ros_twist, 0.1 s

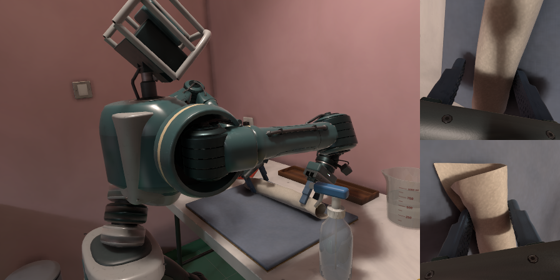R 454 -122 787, -64 -2 -77, -77 -2 64, 44. L 444 102 787, 40 1 -92, -91 -2 -40, 60. Base. Camera -190 -674 1209, 48 85 -23, 86 -51 -9

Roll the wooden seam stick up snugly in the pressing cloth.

right_twist: {linear: {x: 0.010, y: -0.001, z: 0.001}, angular: {x: 0.01, y: 0.06, z: 0.00}}
right_gripper: {position: 0.033}
left_twist: {linear: {x: 0.007, y: 0.002, z: 0.000}, angular: {x: 0.00, y: 0.00, z: 0.00}}
left_gripper: {position: 0.035}
cmd_vel: {linear: {x: 0.000, y: 0.000}, angular: {z: 0.00}}
